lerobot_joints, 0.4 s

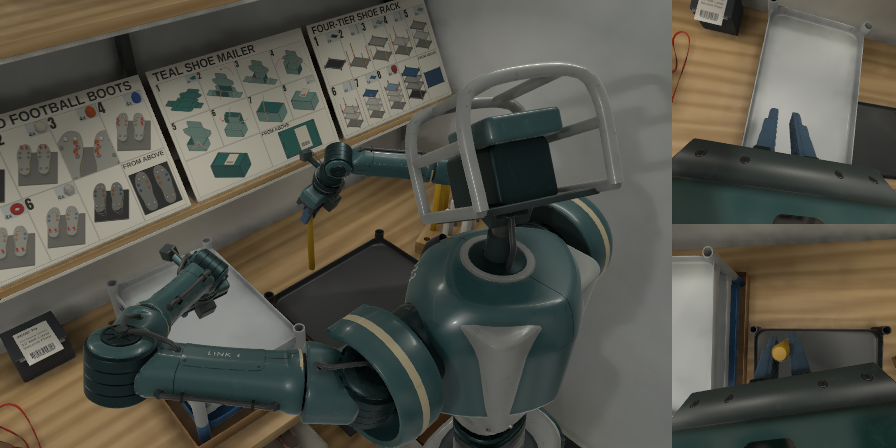R joints 76 31 -75 80 61 -75 37, 625 -146 256, 43 8 -90, 20 -98 1, 15. L joints 106 52 -119 110 62 -54 66, 543 230 260, 54 -4 -84, -7 -100 0, 18. Torso joints 505. Base. Camera -310 601 1127, 60 -53 -60, -67 -74 -1
{"right_j1.pos": 76.1, "right_j2.pos": 30.7, "right_j3.pos": -75.0, "right_j4.pos": 80.4, "right_j5.pos": 61.3, "right_j6.pos": -74.8, "right_j7.pos": 37.2, "right_grip.pos": 14, "left_j1.pos": 105.8, "left_j2.pos": 51.6, "left_j3.pos": -118.5, "left_j4.pos": 110.1, "left_j5.pos": 62.2, "left_j6.pos": -54.2, "left_j7.pos": 66.4, "left_grip.pos": 16, "t1.pos": 505.4, "forward.pos": 0.0, "left.pos": 0.0, "turn_left.pos": 0.0}

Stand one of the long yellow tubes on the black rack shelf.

{"right_j1.pos": 77.9, "right_j2.pos": 15.0, "right_j3.pos": -77.3, "right_j4.pos": 66.1, "right_j5.pos": 61.4, "right_j6.pos": -72.1, "right_j7.pos": 33.5, "right_grip.pos": 0, "left_j1.pos": 105.7, "left_j2.pos": 51.7, "left_j3.pos": -118.6, "left_j4.pos": 110.0, "left_j5.pos": 62.1, "left_j6.pos": -54.0, "left_j7.pos": 66.4, "left_grip.pos": 16, "t1.pos": 505.9, "forward.pos": -0.1, "left.pos": 0.0, "turn_left.pos": 0.0}
